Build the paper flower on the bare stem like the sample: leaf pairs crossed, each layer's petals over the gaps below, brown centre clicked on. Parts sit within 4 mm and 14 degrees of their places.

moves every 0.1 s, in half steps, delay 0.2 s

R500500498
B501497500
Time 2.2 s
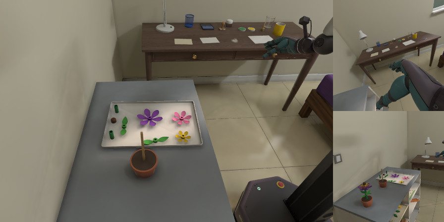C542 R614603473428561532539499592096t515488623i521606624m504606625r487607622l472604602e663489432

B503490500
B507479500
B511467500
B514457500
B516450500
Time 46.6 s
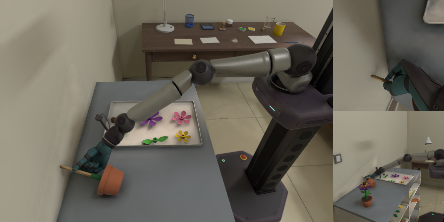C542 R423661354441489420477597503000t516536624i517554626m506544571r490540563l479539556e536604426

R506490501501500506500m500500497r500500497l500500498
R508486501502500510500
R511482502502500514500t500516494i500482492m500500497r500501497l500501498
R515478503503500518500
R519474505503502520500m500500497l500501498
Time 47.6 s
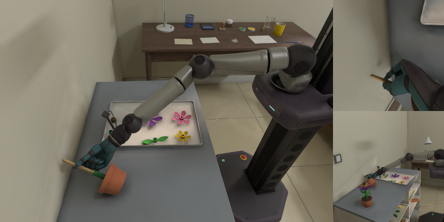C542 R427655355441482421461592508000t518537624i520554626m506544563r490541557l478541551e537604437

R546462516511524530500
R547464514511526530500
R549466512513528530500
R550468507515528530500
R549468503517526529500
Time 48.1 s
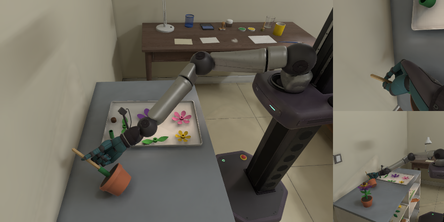C542 R435649358434476429447582521000t518537624i520554626m506545563r490543556l478542551e539606447

R551470499517526527500
R550470495519524527500
R551472489521522529500t501516494
R550474485523520528500
R549476479523520528500
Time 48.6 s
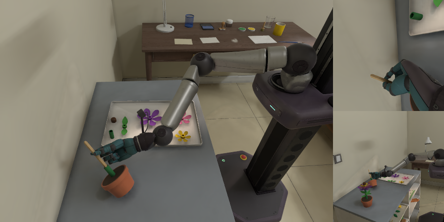C542 R444643358428471437438568540000t517537624i520554626m506545563r489543556l478542551e540608448

R550478475525518528500
R548480471527516528500
R547482467530512529500
R547486465530510529500
R544488464529506527500t502517494
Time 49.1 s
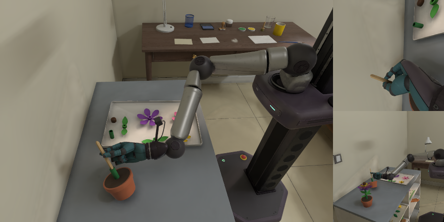C542 R453639354426468441433547558000t517537624i520554626m506545563r489543556l478542551e538608442

R544490464529504527500
R540492464529504525500
R537494467527502524500
R533494470524502522500t505516494
R530494474522500519500
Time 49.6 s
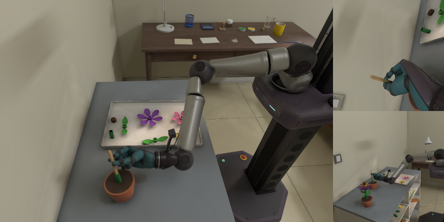C542 R462638347429468437430523567000t515537624i520554626m506545563r489543556l478542551e537608434

R528498477519500517500
R523498480517500513500
R520500484512500510500t507516494i499482492
R514500487510500508500
R511500492
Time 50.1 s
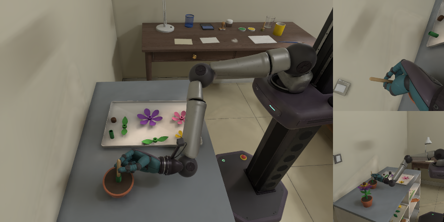C542 R467638342433468433428505570000t516537624i521554626m506545563r489543556l478542551e537608428

R508500497505500503500i498481492
R506498499502500502500
hold
Rt508517494i503484494
R502502500
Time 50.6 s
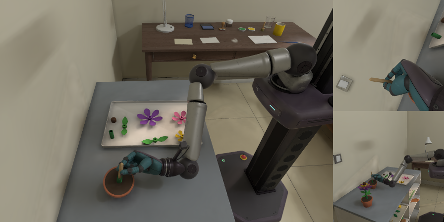C542 R468638340434469432428500570000t515537624i516554626m506545563r489543556l478542551e537608426

hold
R500502502
R497500507
R490500514
R483498521
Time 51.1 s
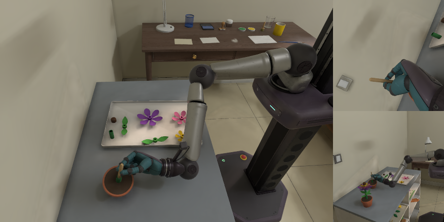C542 R468638340434469432428500570000t516537624i517555626m506545563r489543556l478542551e537608426

R476498527e502504522
R471500532t507516494i503482493e502504524
R469502534e502504524
R471502534e499496514
R473500531i499480491e498494513
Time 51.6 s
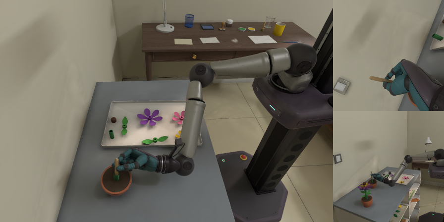C542 R464638344434469432428500570000t518538624i520555626m506545563r489543556l478542551e537608428

R478498524e500496510
R485498519
Rt504516494i502483493
hold
R500500502
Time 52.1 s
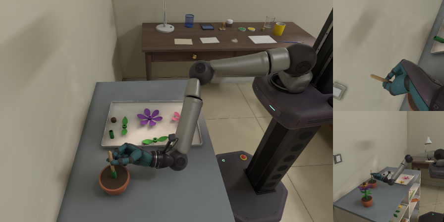C542 R459638349434469432428500570000t518537624i516554626m506545563r489543556l478542551e537608431

hold
hold
hold
R504494499
R504488501
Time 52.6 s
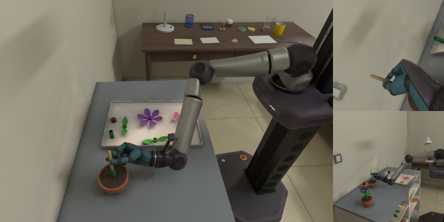C542 R459638349434469432428500570000t518537624i516555626m506545563r489543556l478542551e537608432

R504484501t503516494
R507482505
R512484510
R519486515498502502500
R528488521
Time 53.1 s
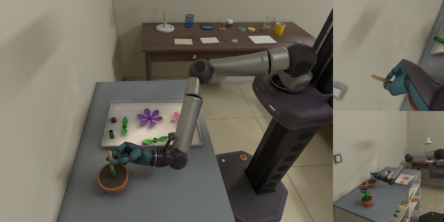C542 R459637349434470432428500570000t516538624i516555626m506545563r489543556l478542551e537607432

R535492526500504502500
R544494533500506500500
R552494540500506500500
R563494544500506500500
R568494549498506500500i503482492
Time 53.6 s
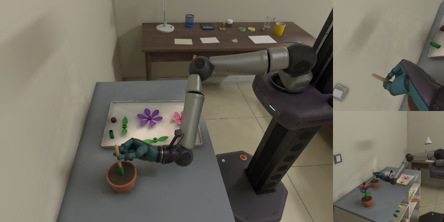C542 R465636353432469433430500571000t516537624i516555626m506545563r489543556l478542551e537606436

R569496547498506500500
R565496545498506502500
R556496539500506502500
R547496534
R537496528500504500500
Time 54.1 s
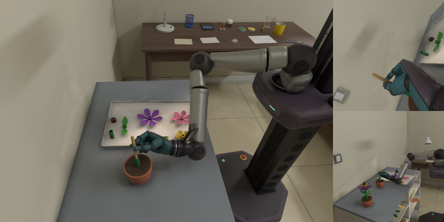C542 R477636362430469436433500574000t517537624i516554626m506545563r489543556l478542551e538605444

R530498521
R521502513
R514506508
R507510505t503516495
R505512503
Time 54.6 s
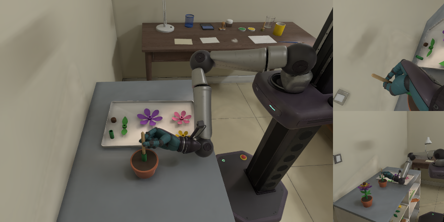C542 R484637367428470437434500575000t516537624i516554626m506545563r489543556l478542551e539605448

hold
R500504502
hold
hold
hold
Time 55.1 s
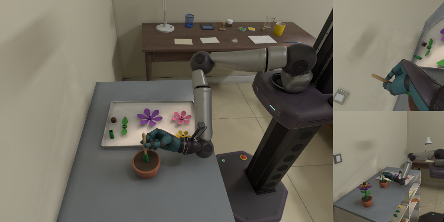C542 R484639367428469437434500575000t517537625i516554626m506545563r489543556l478542551e539606448

R500496500500500500500
hold
hold
Rt501517493i503483493
R502500502t500514495i502486495
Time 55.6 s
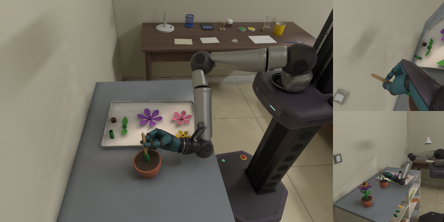C542 R484638367428469437434500575000t518536625i517554625m506545563r489543556l478542551e539606448

Rt500506498i500494498
Rt500499500i499500500
Rt500497500i500503500
Rt500496500i500505500
Rt499487499i499516499m500499504r500498504l501498502
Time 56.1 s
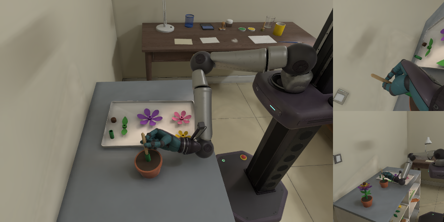C542 R484638367428469437434500575000t518534625i516554626m506545563r489543556l478542551e539606448

Rt498484499i499518500r500499504l500499503
Rt498486499i499514500m500499508r500498507l501498506
Rt498495500m500500505l500500504
Rt499501500m500500506r500500504
Rm500500504r500500502l500500502
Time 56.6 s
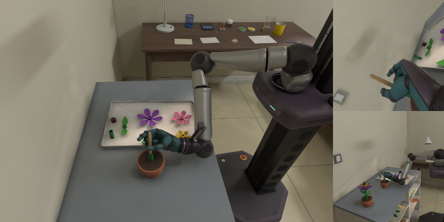C542 R484639367428469437434500575026t516517624i515573626m506544569r490541561l478540555e539607448

Rt500502500m500500502r500500502
Rm500500502
R502500502500498500500r500500502l501500501
R500502502502496498500
R501502504504490497500
R501500504505484495500r500499500l500499501
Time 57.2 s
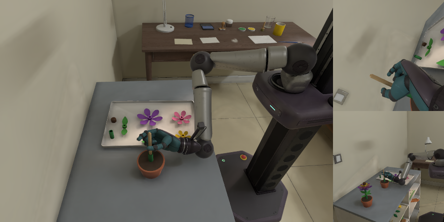C542 R484639367428469437434500575024t515520624i515573626m506543574r490541565l478540558e539606448

R501496506507478493500
R499496504508472490500
R497494507512466490500
R497496507514460489500
R497496507516456489500
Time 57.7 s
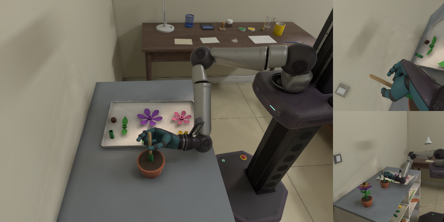C542 R484639367434474429427500568024t515520624i515573626m506543574r490540566l478539559e540601452

R497494507518454489500
R497494507521452490500
R495494507521452490500
R495494507523450492500
R495496505523450492500
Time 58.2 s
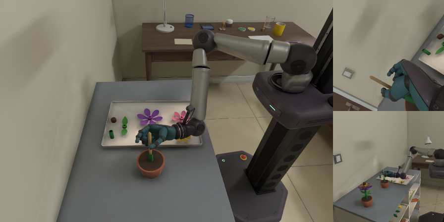C542 R484639367456486411411500545024t515520624i515573626m506543574r490540566l478539560e541586460

R493496505523452494500
R493496505524452496500
R493496505524452498500t500501500
R492494503524452500500
R492494503524452500500
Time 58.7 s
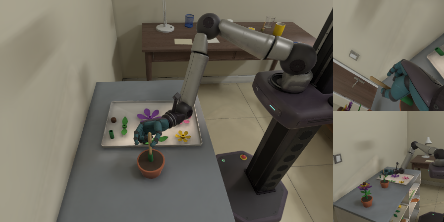C542 R484638367486501401401500514025t515519624i515573626m506543574r490540566l478539560e544572462

R492494501523450502500t500503500
R494494499523450504500
R494494499523450506500
R495494497521450506500
R495494495522450508500t500504500
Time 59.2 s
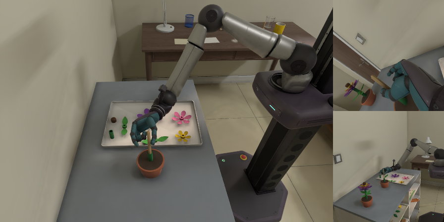C542 R483638368518516403402500482024t515519624i515573626m506543574r490540566l478539560e543564456

R497494494520450509500
R497494494520452509500
R497494494518456509500
R497494494516460509500
R499496494512466510500t500503500
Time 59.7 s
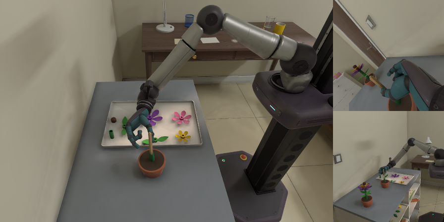C542 R483638368547531417413500451024t515520625i515573626m506543574r490540566l478539560e540562444

R501496494510472508500
R503496495507478507500
R504498497505484505500
R504498497503490504500t501500499
hold
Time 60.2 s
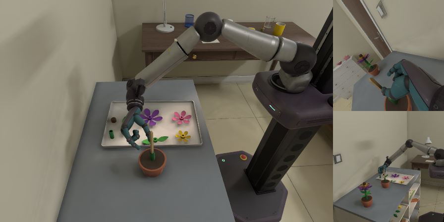C542 R483638367561540432426500433021t514522625i515573626m506543574r490540566l478539560e538564436

Rt501499499
hold
Rt501498500
hold
R502498500500500500500t500498501
